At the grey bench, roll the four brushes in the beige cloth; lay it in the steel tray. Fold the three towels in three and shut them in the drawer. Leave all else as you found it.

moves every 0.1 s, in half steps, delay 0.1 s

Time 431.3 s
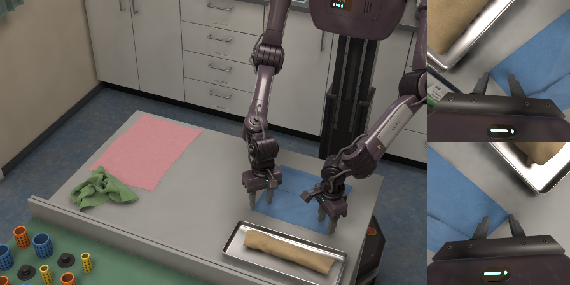C538 R529804555499600499406499466044e539723641 L576804532499600499466501594044e638709574

R501504502 L497504504
hold
hold
hold
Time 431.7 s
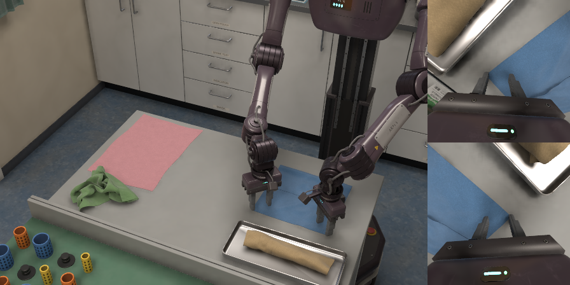C538 R529806555500600498406499465044e539723641 L575806532499600498466501594044e636709574

R501500502 L504498503
R501502502 L504502503
R501504502 L502504503
R501504502 L499504503
R501506502
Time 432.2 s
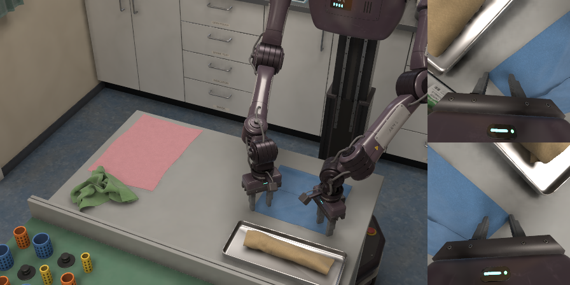C538 R529806555500600498406499465044e539723641 L575806532499600498466501594044e636709574

L502504503
hold
hold
R502504503500500500495 L502504503500500500496
R505504504
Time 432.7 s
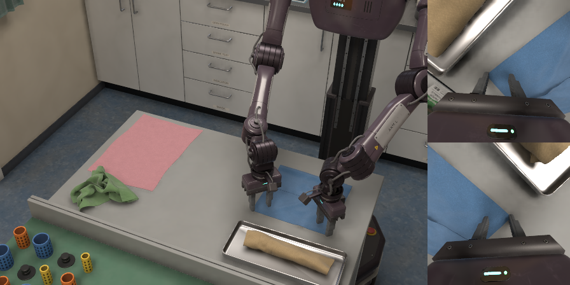C538 R529806555500600499406499465044e539723640 L575806532499600499466501594044e635708574

R505504504500500500490 L501504506497500499490
R505504504500500500490 L502504508497500499490
R507506505 L502504508
R506506506500500500497 L503504505500500500497
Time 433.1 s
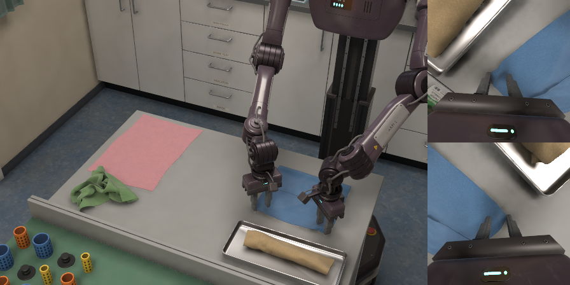C538 R530806555500600499406500465034e539723640 L575806533499600498466501594034e636709574

R506506506500500500494 L503504505500500500494
R506506506 L502506508
R506506506500500500497 L502504508499500498496
R506506506
